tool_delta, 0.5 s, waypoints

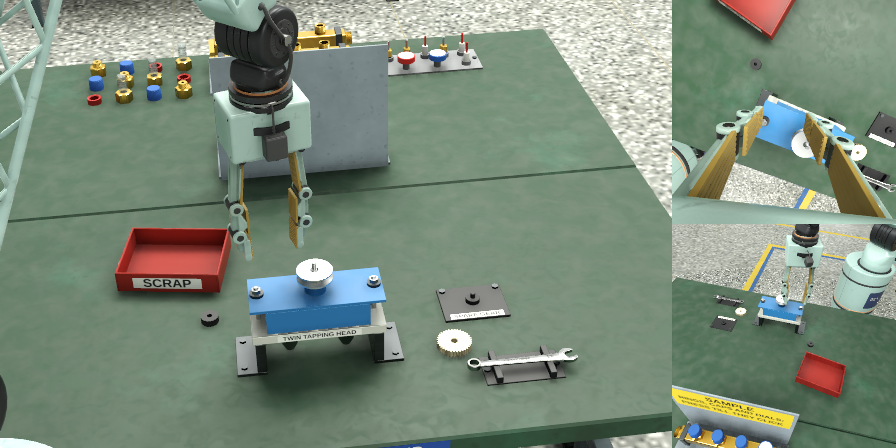R -126 930 1328, -1 100 1, 93 0 37, 68. Base. Camera 1137, -2 57 82, 100 3 0

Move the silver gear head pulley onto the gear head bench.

R451548496499498538500 B500500500
